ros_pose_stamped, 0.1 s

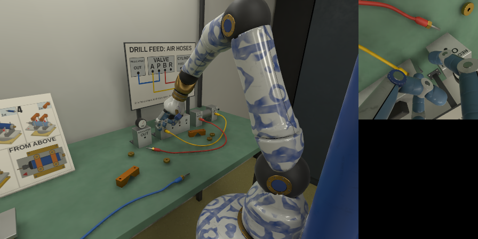R 545 -23 947, 36 21 -91, 79 45 42, 36, tips 0 28 102, 21 12 147, -21 13 146. Base. Camera -73 411 1277, 72 -59 -36, -64 -77 -1
pose: {position: {x: 0.5453, y: -0.0229, z: 0.9474}, orientation: {x: 0.487, y: 0.846, z: 0.187, w: 0.107}}
gripper: {position: 0.0358}
thumb: {thumb_x: 0.0000, thumb_y: 0.0282, thumb_z: 0.1021}
index: {index_x: 0.0215, index_y: 0.0123, index_z: 0.1465}
middle: {middle_x: -0.0212, middle_y: 0.0127, middle_z: 0.1462}
base: {forward: 0.0000, left: 0.0000, turn_left: 0.000}

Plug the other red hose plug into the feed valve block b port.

pose: {position: {x: 0.5415, y: 0.0168, z: 0.9271}, orientation: {x: 0.459, y: 0.863, z: 0.188, w: 0.095}}
gripper: {position: 0.0355}
thumb: {thumb_x: 0.0000, thumb_y: 0.0281, thumb_z: 0.1020}
index: {index_x: 0.0213, index_y: 0.0120, index_z: 0.1461}
middle: {middle_x: -0.0210, middle_y: 0.0127, middle_z: 0.1462}
base: {forward: -0.0001, left: 0.0000, turn_left: 0.000}
